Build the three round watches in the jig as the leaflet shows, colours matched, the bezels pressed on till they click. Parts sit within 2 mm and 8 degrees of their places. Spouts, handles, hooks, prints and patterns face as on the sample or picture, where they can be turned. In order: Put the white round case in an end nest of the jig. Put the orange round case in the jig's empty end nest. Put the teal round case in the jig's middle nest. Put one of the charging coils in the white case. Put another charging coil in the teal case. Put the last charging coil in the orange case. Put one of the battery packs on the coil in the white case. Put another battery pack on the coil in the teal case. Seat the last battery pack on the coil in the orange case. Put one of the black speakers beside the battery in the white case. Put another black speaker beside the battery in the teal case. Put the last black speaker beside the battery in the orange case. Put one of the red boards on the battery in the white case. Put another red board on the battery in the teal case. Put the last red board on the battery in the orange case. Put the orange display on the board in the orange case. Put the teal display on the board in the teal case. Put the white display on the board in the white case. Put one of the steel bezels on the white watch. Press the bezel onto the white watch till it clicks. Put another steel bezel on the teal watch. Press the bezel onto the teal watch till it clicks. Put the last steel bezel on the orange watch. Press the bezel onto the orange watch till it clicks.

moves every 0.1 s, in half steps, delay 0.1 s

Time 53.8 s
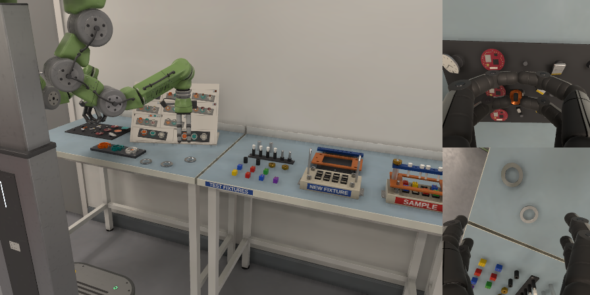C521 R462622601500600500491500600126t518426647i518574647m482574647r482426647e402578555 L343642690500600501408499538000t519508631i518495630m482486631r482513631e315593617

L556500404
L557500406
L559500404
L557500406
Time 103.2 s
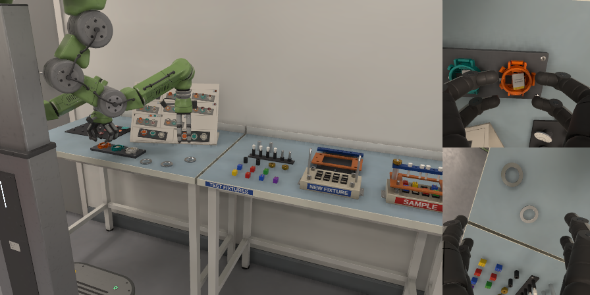C521 R462622601500600500491500600126t518426647i518574647m482574647r482426647e402578556 L365646641500600501407499536042t519529630i518471631m482471631r482529631e309600592

L499522501
L500524500
L499518499
L497510497
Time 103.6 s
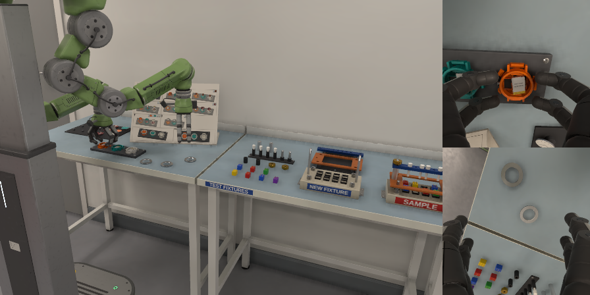C521 R462622601500600500491500600126t518426647i518574647m482574647r482426647e402578556 L365650642500600500407500536042t519529630i518471631m482471631r482529631e308600592

hold
hold
hold
Lt500496500i500503500m500503500r500497500
Lt500494500i500509500m500508500r500492500
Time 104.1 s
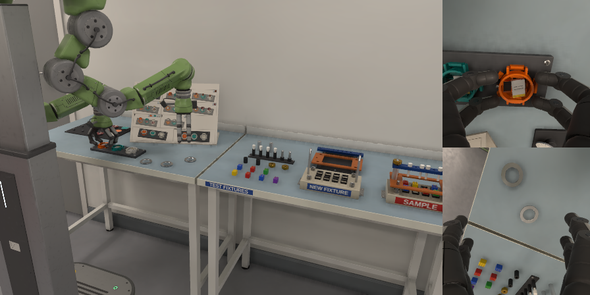C521 R462622601500600500491500600126t518426647i518574647m482574647r482426647e402578556 L365651642500600500407500536042t519529630i518471631m482471631r482529631e308600591

Li500510500m500510500r500490500
Li500505500m500505500r500495500
Lt500499500i500501500r500500499
Lt500498500i500500499m500500499r500500499
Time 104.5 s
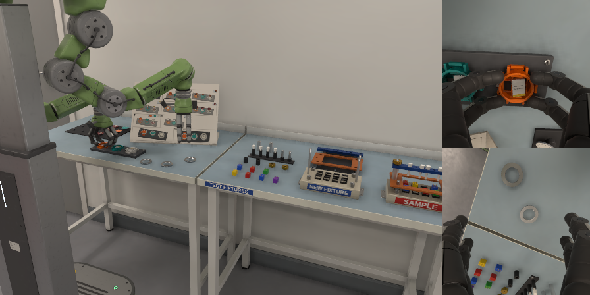C521 R462622601500600500491500600126t518426647i518574647m482574647r482426647e402578556 L365651642500600500407500536030t519523630i518478631m482477631r482524631e308600592

L499500499t500500501
Lt500499499i500506498m500506498r500494498
Lt500497497i500510496m500510496r500490496
Lt500497498m500509497r500491497
Lt500496498i500510496m500510496r500489496
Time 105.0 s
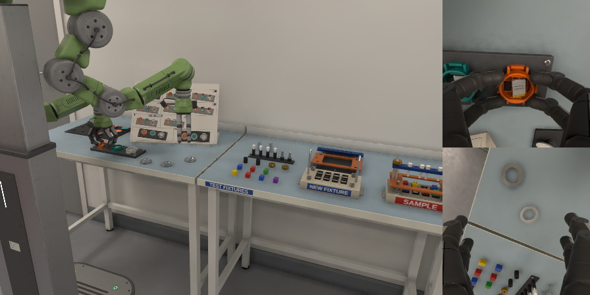C521 R462622601500600500491500600126t518426647i518574647m482574647r482426647e402578556 L365651642500600500407500536029t519523630i518478631m482478631r482524631e308600592

hold
hold
L497486500
L497472500500500497500
